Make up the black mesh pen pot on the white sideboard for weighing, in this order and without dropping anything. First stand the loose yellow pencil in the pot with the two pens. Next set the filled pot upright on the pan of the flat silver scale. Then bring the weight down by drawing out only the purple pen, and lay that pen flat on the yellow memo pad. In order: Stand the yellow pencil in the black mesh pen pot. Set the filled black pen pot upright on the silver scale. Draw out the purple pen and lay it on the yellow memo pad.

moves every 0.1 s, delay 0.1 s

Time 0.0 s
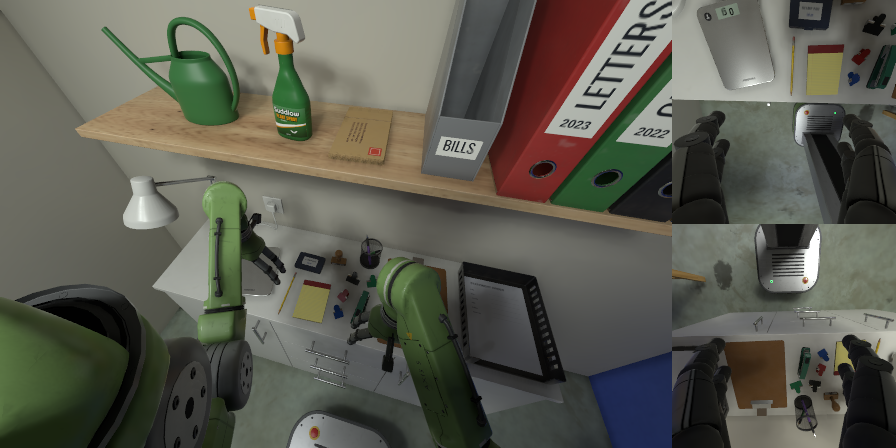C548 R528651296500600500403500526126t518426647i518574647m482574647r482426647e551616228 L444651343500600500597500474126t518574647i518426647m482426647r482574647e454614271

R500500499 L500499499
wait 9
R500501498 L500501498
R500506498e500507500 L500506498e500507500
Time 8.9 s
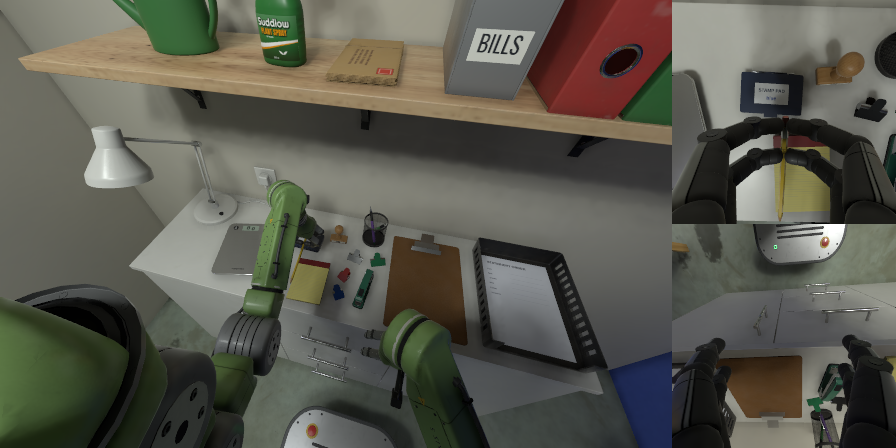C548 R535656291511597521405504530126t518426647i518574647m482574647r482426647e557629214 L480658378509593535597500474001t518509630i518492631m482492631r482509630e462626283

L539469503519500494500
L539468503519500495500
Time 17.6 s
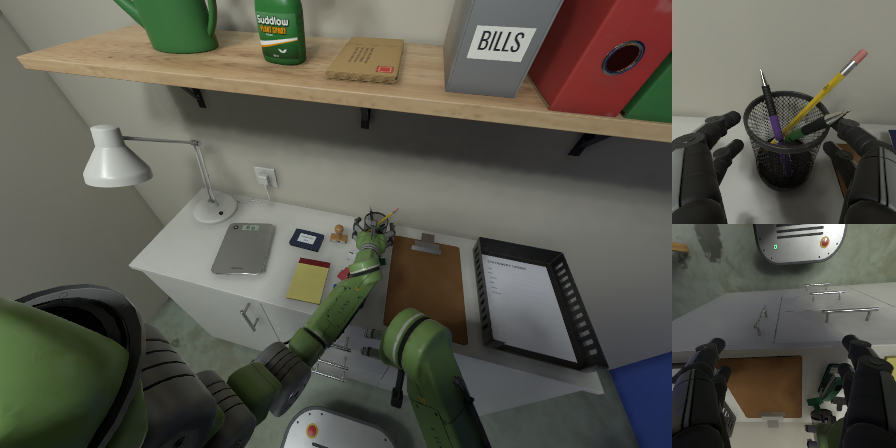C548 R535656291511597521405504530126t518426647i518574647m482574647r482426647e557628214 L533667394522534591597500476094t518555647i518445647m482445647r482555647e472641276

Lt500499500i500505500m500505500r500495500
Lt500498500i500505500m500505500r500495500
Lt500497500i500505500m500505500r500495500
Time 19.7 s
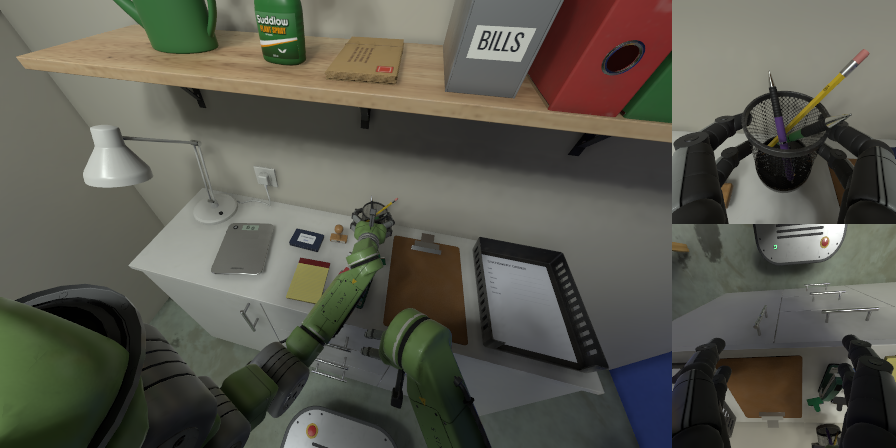C548 R535656291510597521405504530126t518426647i518574647m482574647r482426647e557628214 L529651396520532593598503478071t518545646i518458644m482458644r482546646e471639276

L458465503504496502500
L452474499503497502500
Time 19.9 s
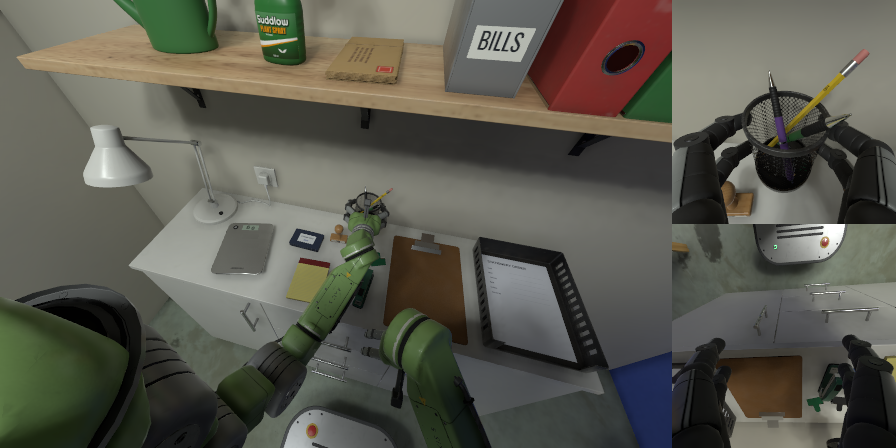C548 R535656291510597521405504530126t518426647i518574647m482574647r482426647e557628214 L521642397516530594598506481071t518545646i518458644m482458644r482546646e468639274

L447484495502497501500
L444494492
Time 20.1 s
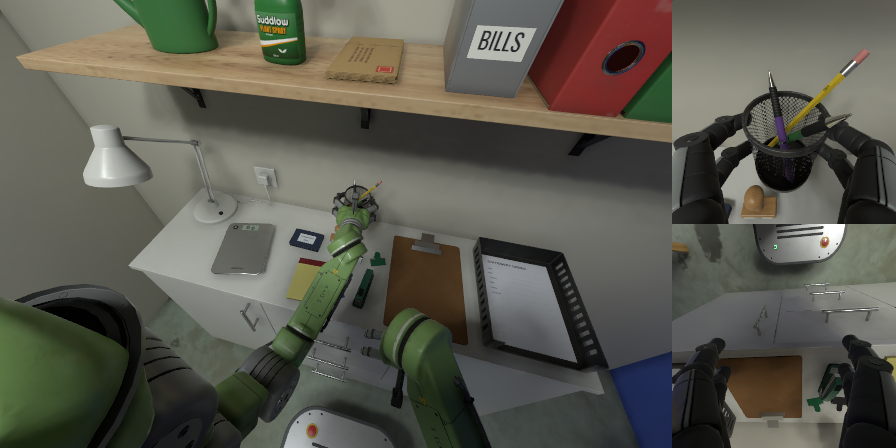C548 R535656291510597521405504530126t518426647i518574647m482574647r482426647e557628214 L510638396514528595598507483071t518545646i518458644m482458644r482546646e464639271

L444499490
L444503489500499499500
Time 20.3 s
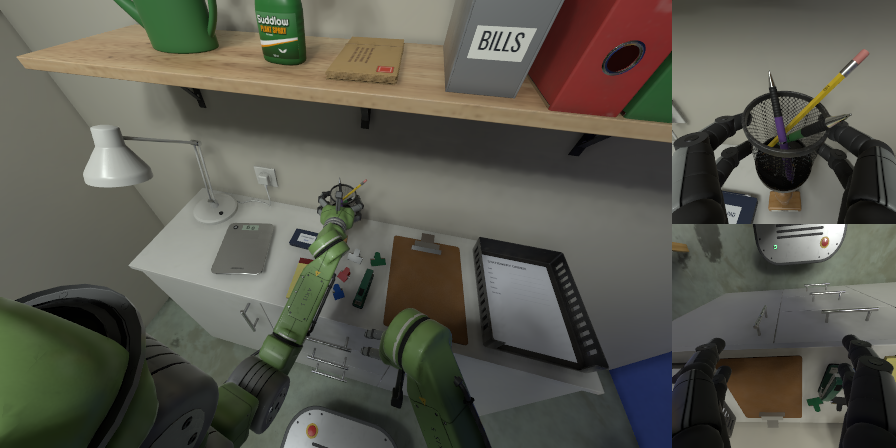C548 R535655291510597521405504530126t518426647i518574647m482574647r482426647e557628214 L499637395513528595598507484071t518545646i518458644m482458644r482546646e460640266

L445505488
L445508488499499499500
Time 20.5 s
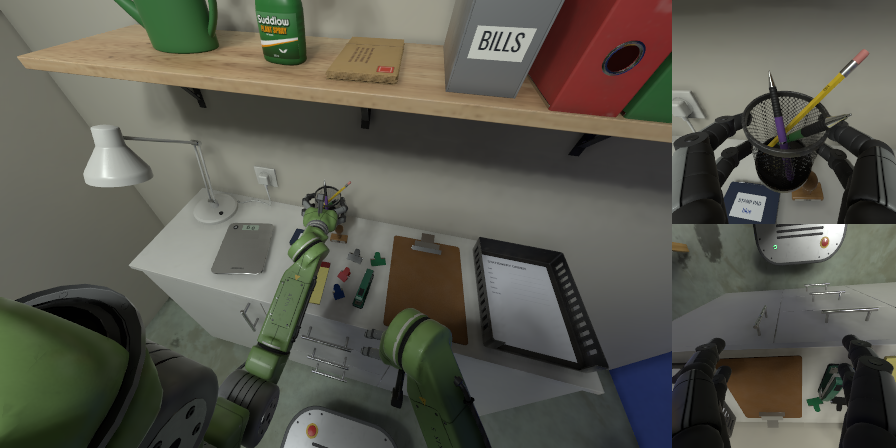C548 R535656291511597521405504530126t518426647i518574647m482574647r482426647e557628214 L487638393513528595599506484071t518545646i518458644m482458644r482546646e457641260

L446509487
L446510487499499499500
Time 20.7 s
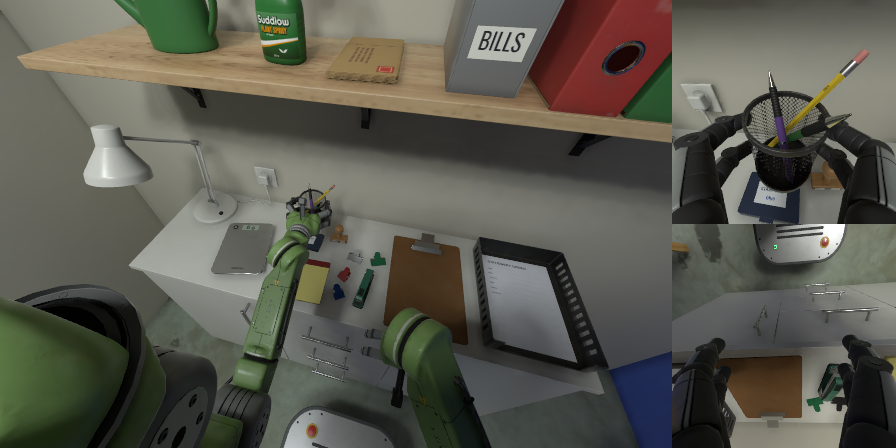C548 R535656291511597521405504530126t518426647i518574647m482574647r482426647e557628214 L476640390513529595599505485071t518545646i518458644m482458644r482546646e456641256

L446511486498499499500
L447511486498499499500
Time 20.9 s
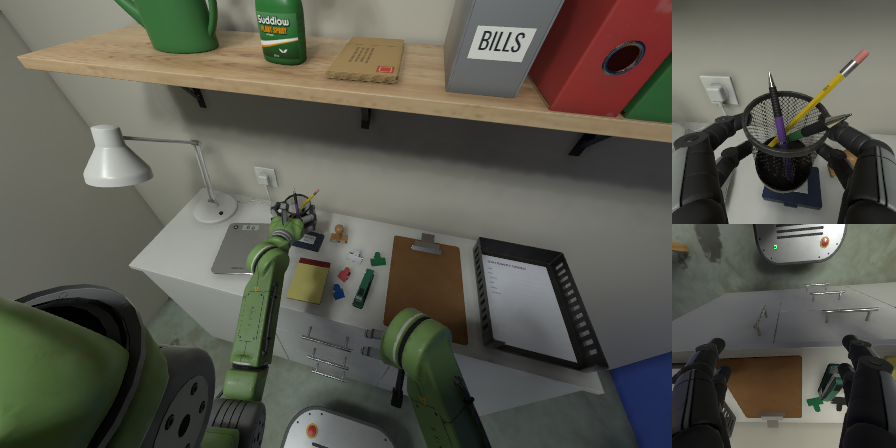C548 R535655291511597521405504530126t518426647i518574647m482574647r482426647e557628214 L464642388513530595599504485071t518545646i518458644m482458644r482546646e456641253

L447512486498500499500
L447511487499500499500
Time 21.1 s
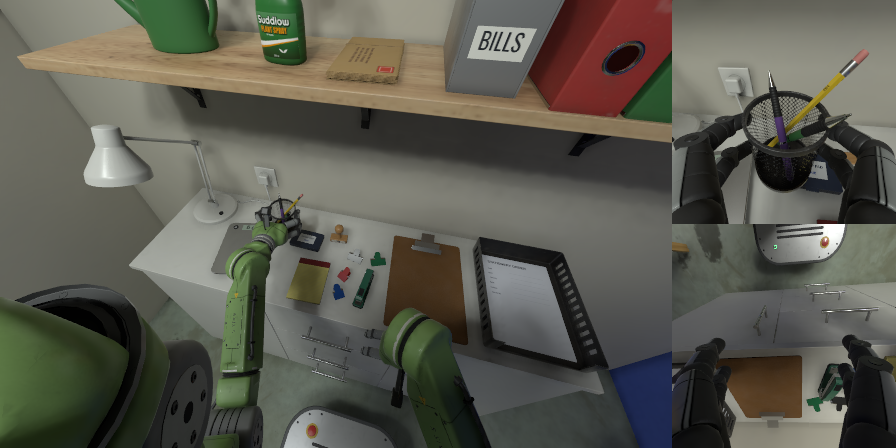C548 R535655291511597521405504530126t518426647i518574647m482574647r482426647e557628214 L453645385513531594599503485071t518545646i518458644m482458644r482546646e456641251

L447510487499499499500
L448511487498499499500
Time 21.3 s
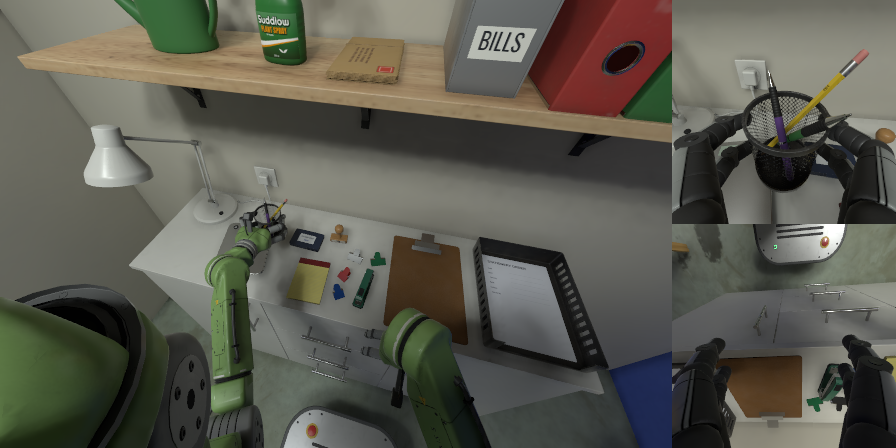C548 R535655291511597521405504530126t518426647i518574647m482574647r482426647e557628214 L442647382514532594599502485071t518545646i518458644m482458644r482546646e457642251

L451512488498500499500
L460515490
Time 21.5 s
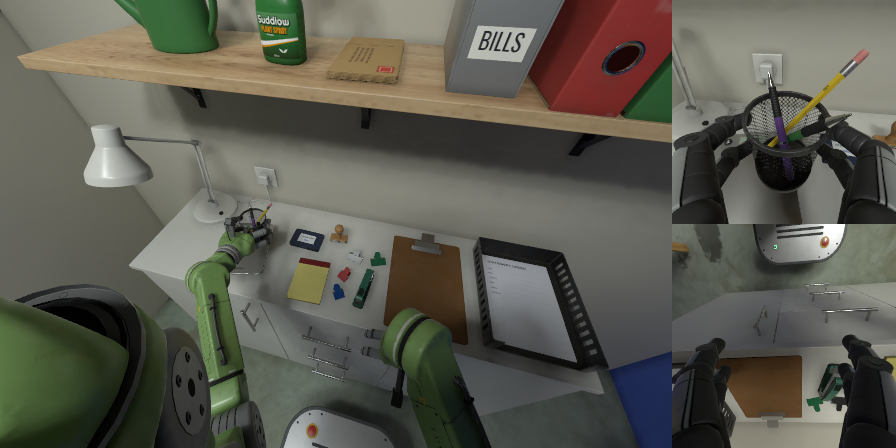C548 R535655291511597521405504530126t518426647i518574647m482574647r482426647e558628214 L431650379514533593599501485071t518545646i518458644m482458644r482546646e456642254

L474520493499499499500
L488521496
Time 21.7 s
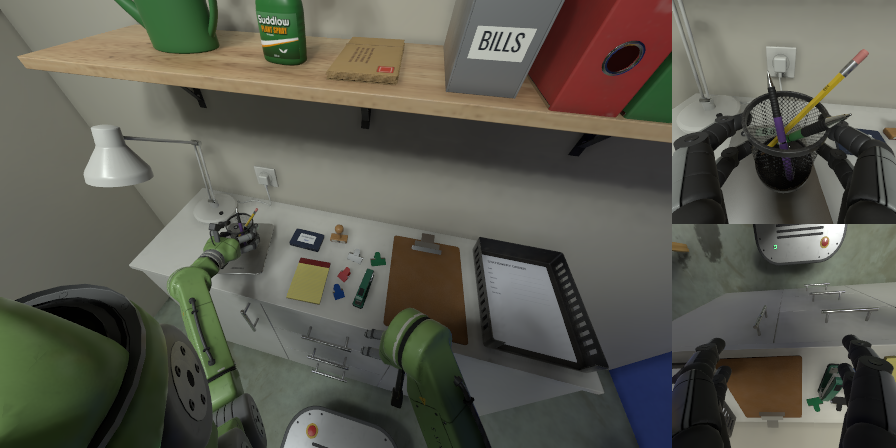C548 R535655291511597521405504530126t518426647i518574647m482574647r482426647e558628214 L423653378514533593599500484071t518545646i518458644m482458644r482545646e455643255

L496520498
L500515499
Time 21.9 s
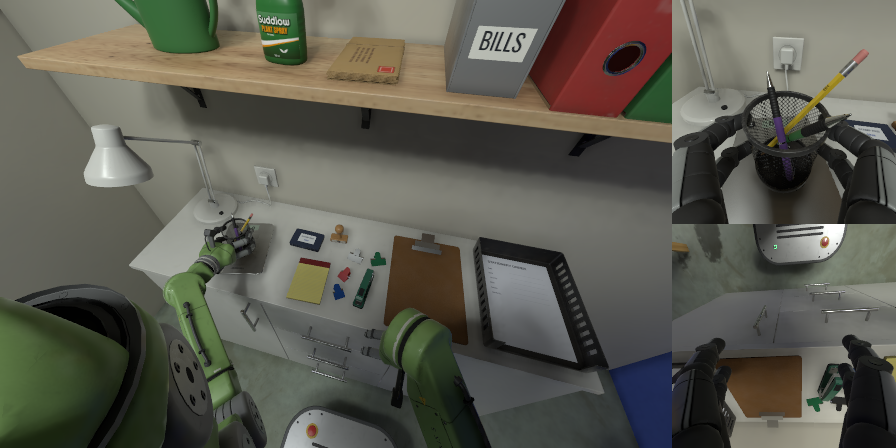C548 R535655291511597521405504530126t518426647i518574647m482574647r482426647e558628214 L421658377514534593599500485071t518545646i518458644m482458644r482545646e455643255

L501511499
L501506499
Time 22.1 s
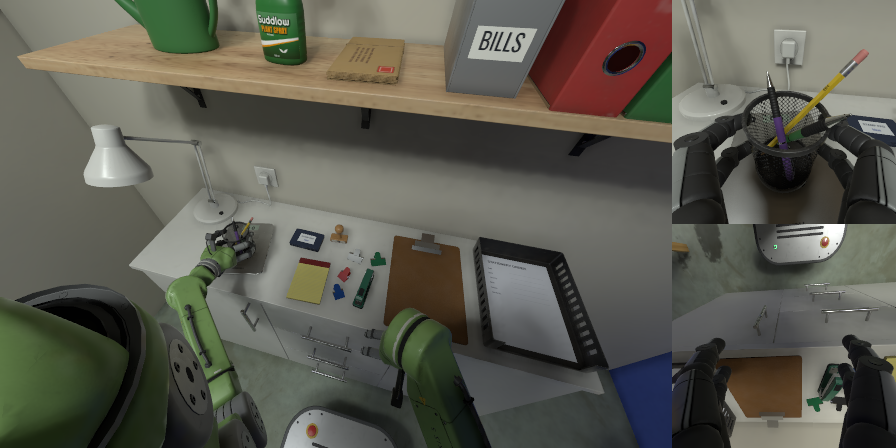C548 R535655291511597521405504530126t518426647i518574647m482574647r482426647e558628214 L421662377514534593599500485071t518545646i518458644m482458644r482545646e455644255

hold
hold
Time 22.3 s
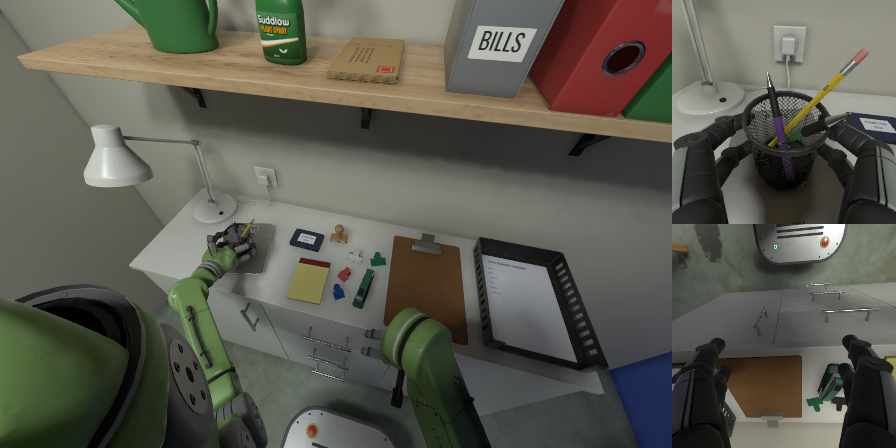C548 R535655291511597521405504530126t518426647i518574647m482574647r482426647e558628214 L421662377514534593599500485071t518545646i518458644m482458644r482546646e455644255

Lt500492500i500513499m500514499r500484499
Lt500497500i500505500m500505500r500494500
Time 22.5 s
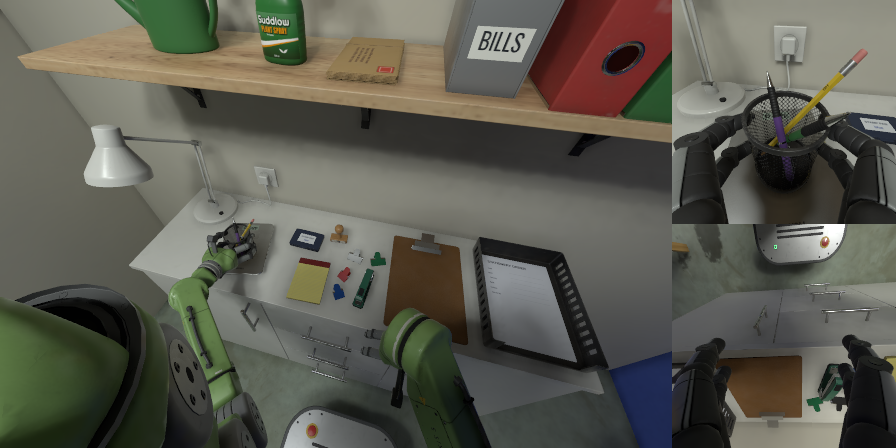C548 R535656291511597521405504530126t518426647i518574647m482574647r482426647e557628215 L421662377514534593599500485071t519545646i518458644m482458644r482546646e455644255

Lt500501500i500500501m500500501r500500501
Lt500501500i500499502m500499502r500501501
